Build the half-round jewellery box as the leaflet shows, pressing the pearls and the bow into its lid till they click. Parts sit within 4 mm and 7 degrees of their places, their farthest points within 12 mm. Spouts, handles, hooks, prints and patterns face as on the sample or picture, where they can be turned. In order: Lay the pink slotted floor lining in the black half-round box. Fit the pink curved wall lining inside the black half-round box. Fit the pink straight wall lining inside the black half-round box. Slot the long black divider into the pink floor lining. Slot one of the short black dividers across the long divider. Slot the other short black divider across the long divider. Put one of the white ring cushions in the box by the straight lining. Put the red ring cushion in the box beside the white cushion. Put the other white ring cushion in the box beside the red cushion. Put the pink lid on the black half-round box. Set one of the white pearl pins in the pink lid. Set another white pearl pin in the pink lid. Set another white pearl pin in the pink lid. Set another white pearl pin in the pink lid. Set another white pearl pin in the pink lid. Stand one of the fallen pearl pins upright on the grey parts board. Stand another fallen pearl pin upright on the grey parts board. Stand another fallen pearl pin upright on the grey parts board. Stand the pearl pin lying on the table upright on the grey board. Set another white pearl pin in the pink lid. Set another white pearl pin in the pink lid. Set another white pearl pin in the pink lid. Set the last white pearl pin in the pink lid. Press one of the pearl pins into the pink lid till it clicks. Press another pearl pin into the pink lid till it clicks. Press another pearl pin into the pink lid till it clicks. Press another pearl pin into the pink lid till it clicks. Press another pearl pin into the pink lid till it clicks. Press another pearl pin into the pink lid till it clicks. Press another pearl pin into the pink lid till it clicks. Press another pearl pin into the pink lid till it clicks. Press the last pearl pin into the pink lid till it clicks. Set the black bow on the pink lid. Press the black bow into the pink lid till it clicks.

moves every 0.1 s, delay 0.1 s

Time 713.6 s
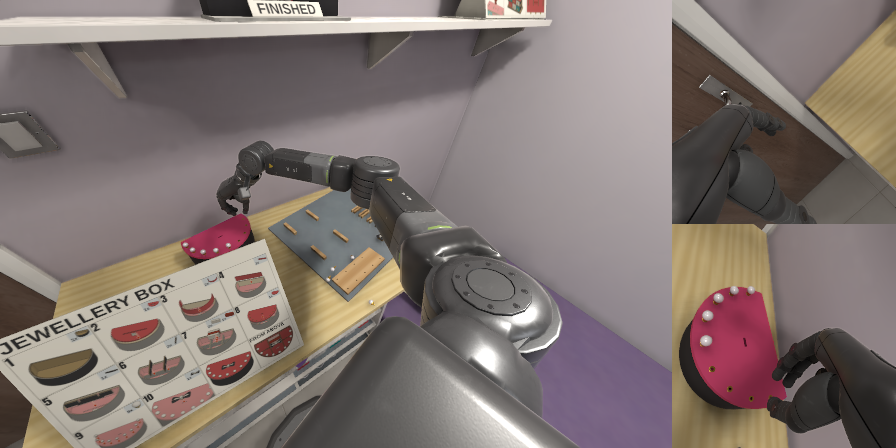C544 R424618385499599517400499497017t515530624i523563625m506563625r490540566l479539559e521567353 L316585270500600499535499407096t515513623i523396625m506394626r490460566l479461559e379556198 E453543

hold
hold
hold
hold
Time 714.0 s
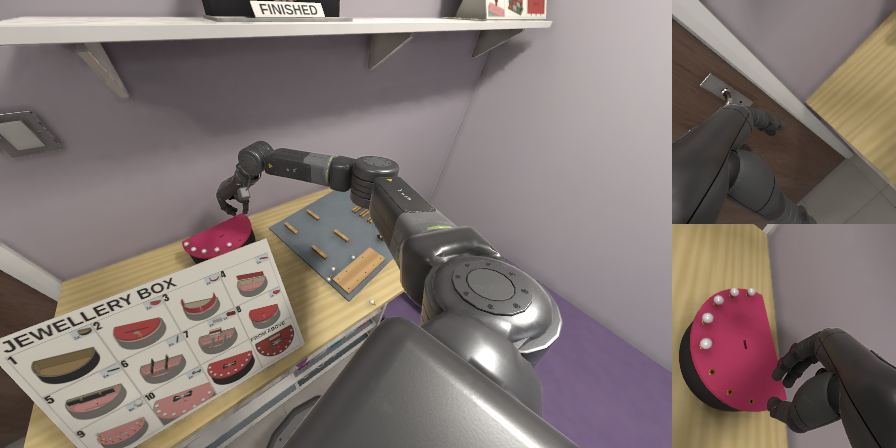C544 R424618385499599517400500497017t515530624i523563625m506563625r490540566l479539559e522567353 L317586270501600499535499407096t515513623i523396625m506394626r490460566l479461559e380556198 E453543

hold
R501499499
hold
hold
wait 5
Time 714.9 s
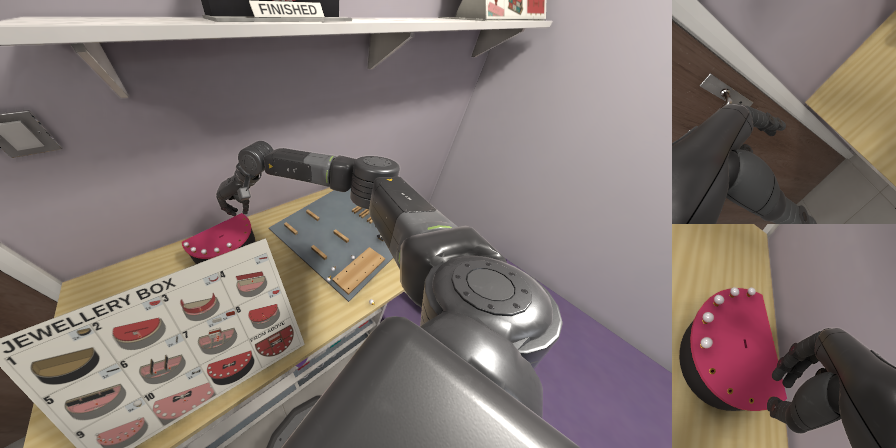C544 R424618385499599517400500497017t515530624i523563625m506563625r490540566l479539559e522567353 L317585270501600499535499407096t515513623i523396625m506394626r490460566l479461559e379556198 E453543

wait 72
R500499498500499501500
R498499496499498503500
R496499493498496505500
R495498490497495507500
R493497487497494509500
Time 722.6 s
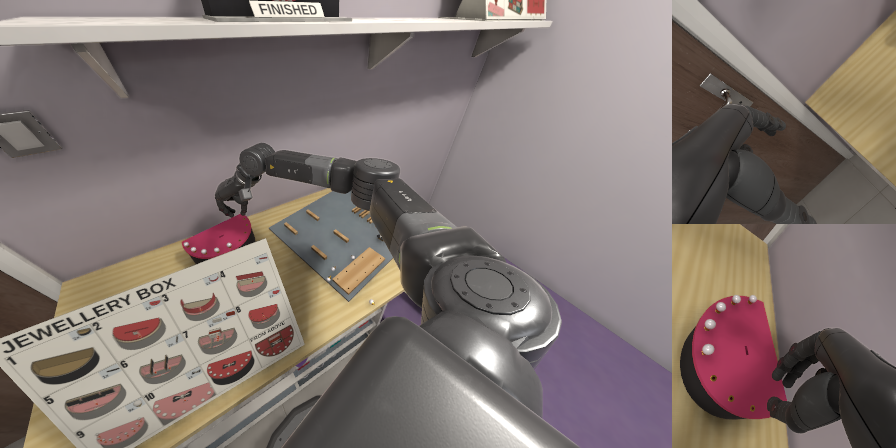C544 R423618383494599515400495494017t515530624i523563625m506563625r490540566l479539559e522568353 L317585270501600499535499407096t515513623i523396625m506394626r490460566l479461559e379556198 E453543

R491496485497493512500
R490494484497492514500e506509499
R490491485497492517500e509511498
R490488487497494519500e509515497
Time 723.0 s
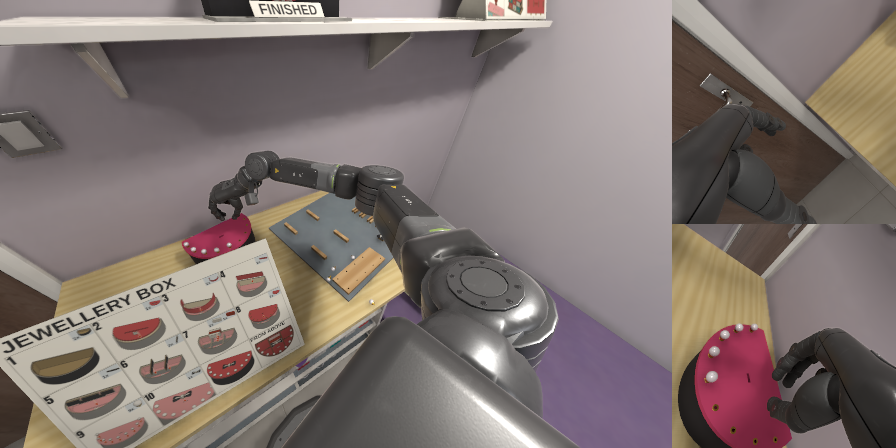C544 R418616377476597509404477484017t515530624i523563625m506563625r490540566l479539559e525572353 L317585270501600499535499407096t515513623i523396625m506394626r490460566l479461559e379556198 E453543

R491486490498496521500e511517496
R493482495499498523500e512517496
R496479500500501524500e514517496
R501478507500505523500e516518495
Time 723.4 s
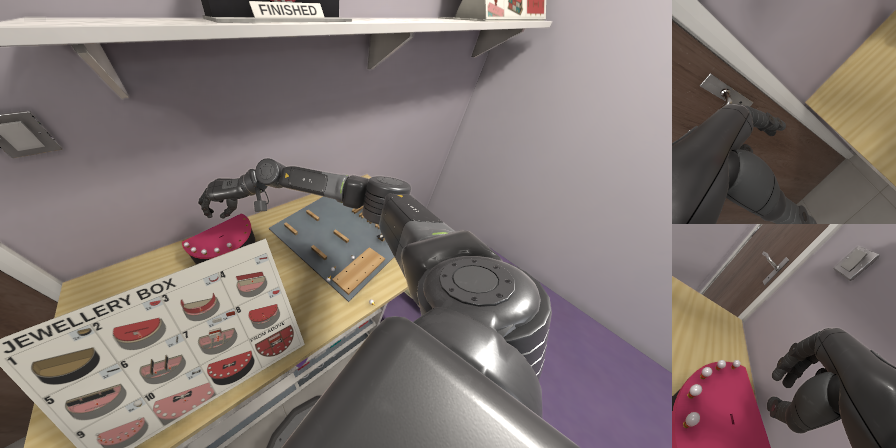C544 R413610374448585505416449480017t515530624i523563625m506563625r490540566l479539559e530577351 L317586270501600499535499407096t515513623i523396625m506394626r490460566l479461559e379556198 E453543

R506477514501509522500e517518494
R511479521502513521500e518518492
R518483528502517518500e520517492
R525488534502520514500e521516491
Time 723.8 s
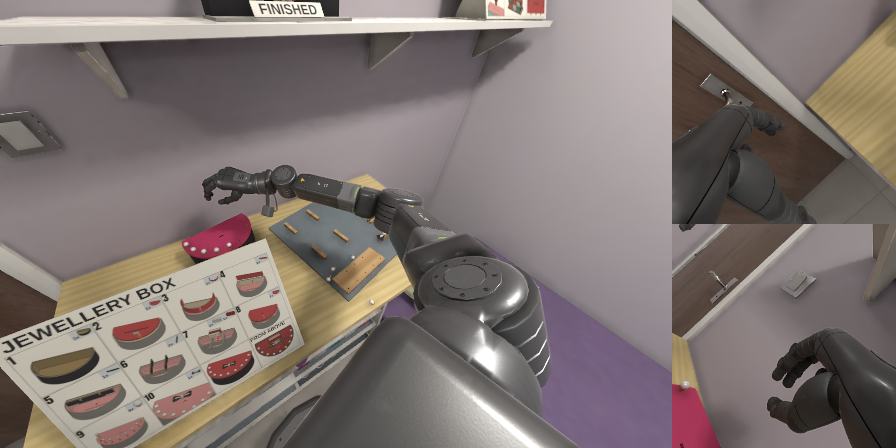C544 R415600381426566515433427490017t515530624i523563625m506563625r490540566l479539559e537584349 L317585270501600499535499407096t515513623i523396625m506394626r490460566l479461559e379556198 E453543

R532495538502523509500e522516491
R537502539501524504500e522514490
R544512539499524499500e523513489
R550518537497524495500e525511488
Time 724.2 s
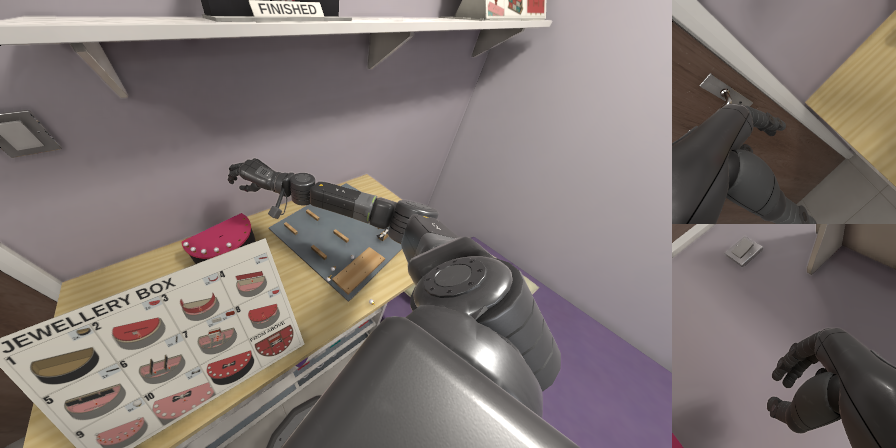C544 R430600400430558542441420512017t515530624i523563625m506563625r490540566l479539559e549591345 L316585270501600499535499407096t515513623i523396625m506394626r490460566l479461559e379556198 E453543

R557527533494523490500e527510488
R560532525492520487500e528508487
R560533516490516484500e527506487
R560534508488512482500e527503487
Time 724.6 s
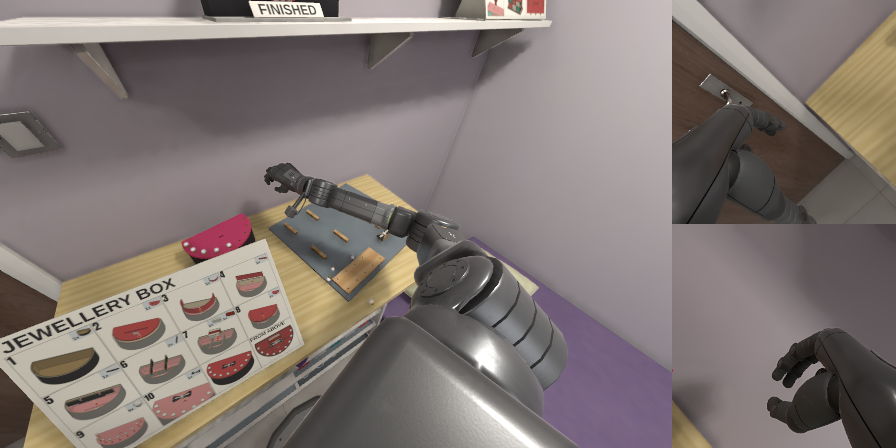C544 R451611411452570552437431535017t515530624i523563625m506563625r490540566l479539559e558594341 L316586270501600499535499407096t515513623i523396625m506394626r490460566l479461559e379556198 E453543

R558533499486507481500e527501488
R555531490486503481500e526498488
R549526481486498481500e525496489
R543520475487494483500e523494490
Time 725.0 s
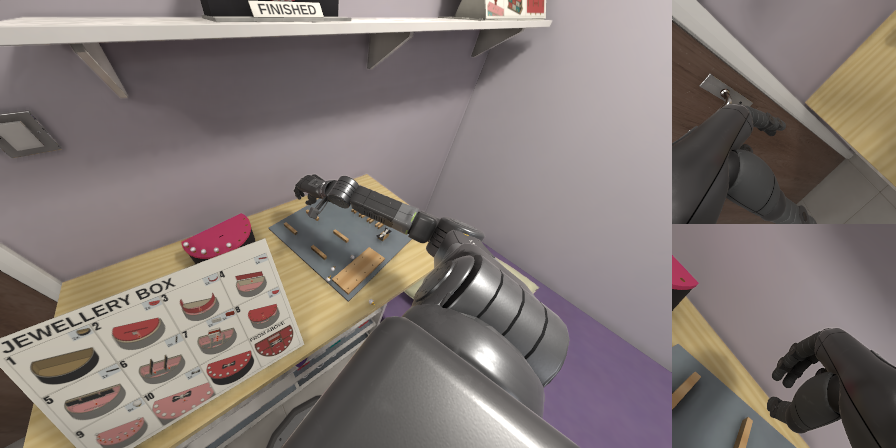C544 R476626409477589541425457551017t515530624i523563625m506563625r490540566l479539559e569594336 L316585270501600499535499407096t515513623i523396625m506394626r490460566l479461559e379556199 E453543

R538516470487490484500e521494490
R533511467487487486500e519493491
R528505466488484488500e517491493
R524501466489483491500e516491494
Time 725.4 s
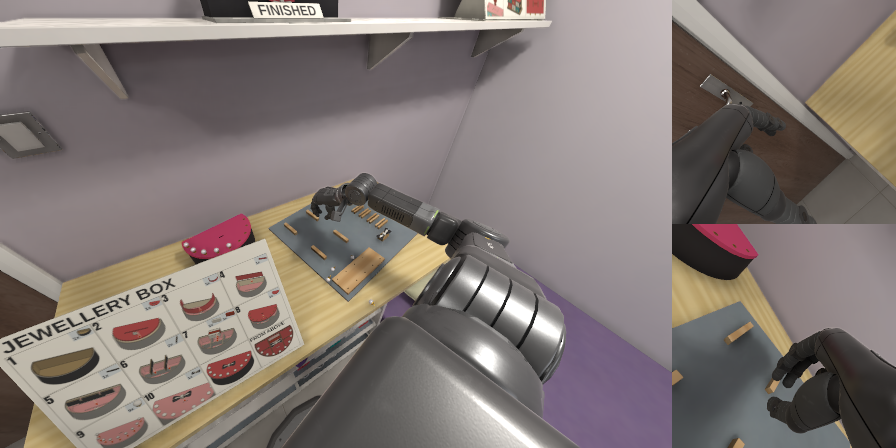C544 R491632397493597522412483544017t515530624i523563625m506563625r490540566l479539559e578592331 L316585270501600499535499407096t515513623i523396625m506394626r490460566l479461559e379556199 E453543

R520497466491483493500e514491495
R517495468492483494500e512491495
R514493471493483496500e510490497
R512491473493484497500e508492497
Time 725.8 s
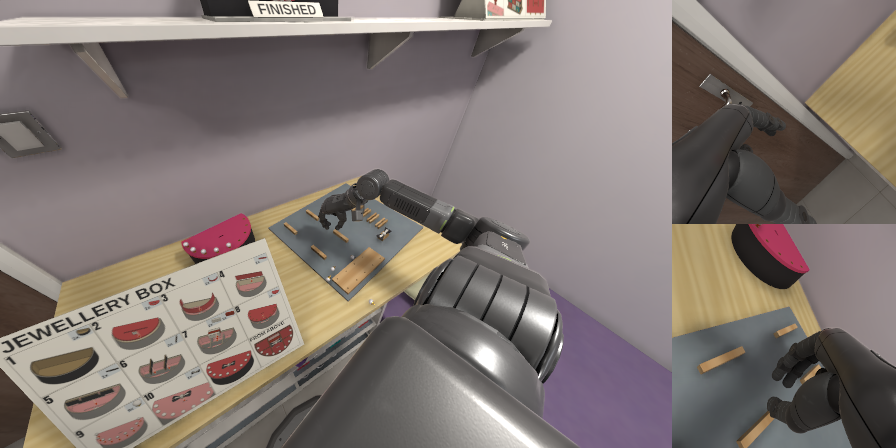C544 R500632383499600509403497523017t515530624i523563625m506563625r490540566l479539559e585588329 L316585270501600499535499407096t515513623i523396625m506394626r490460566l479461559e379556199 E453543

R509492476494486498500e507494498
R507492480496488499500e506494498
R506494484497491500500e504495499
R504494488498493500500
